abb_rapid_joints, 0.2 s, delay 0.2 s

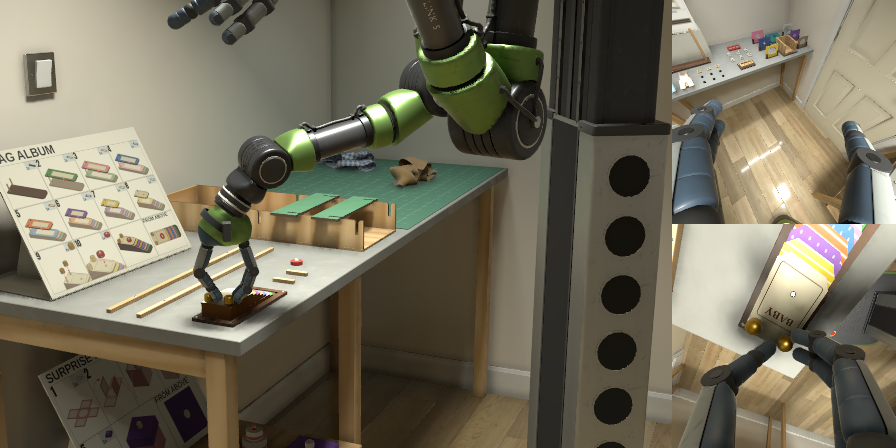R joints -18 -1 79 -13 -39 -161, 486 -100 54, -1 0 -100, -99 -10 1, 17, tips 0 -17 146, 12 16 147, -12 16 147. L joints 43 3 142 57 -98 82, 490 419 523, 76 31 -57, 38 -92 1, 126, tips 0 75 145, 12 -74 147, -12 -74 147. Torso joints 824. Base. Camera 447 1435 547, -9 -97 -24, -100 10 0
T_ROB_R: MoveAbsJ [-18.5,-1.3,78.7,-12.5,-39.1,-160.5], vmax, fine, tool0;
T_ROB_R: g_MoveTo 16.6;
T_ROB_R: Set_thumb [0.0,-17.4,145.6];
T_ROB_R: Set_index [11.5,16.1,147.1];
T_ROB_R: Set_middle [-11.5,16.4,146.5];
T_ROB_L: MoveAbsJ [42.8,2.7,141.7,56.6,-97.5,81.9], vmax, fine, tool0;
T_ROB_L: g_MoveTo 126.1;
T_ROB_L: Set_thumb [0.0,75.2,145.4];
T_ROB_L: Set_index [11.5,-74.1,146.5];
T_ROB_L: Set_middle [-11.5,-74.1,146.5];
Set_torso [823.8];
Set_base [0.0,0.0,0.0];

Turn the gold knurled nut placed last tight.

T_ROB_R: MoveAbsJ [-17.4,-1.5,78.3,-7.1,-37.2,-168.6], vmax, fine, tool0;
T_ROB_R: g_MoveTo 16.2;
T_ROB_R: Set_thumb [0.0,-17.0,145.6];
T_ROB_R: Set_index [11.5,15.7,147.2];
T_ROB_R: Set_middle [-11.5,16.5,146.5];
Set_base [-0.1,-0.1,0.0];
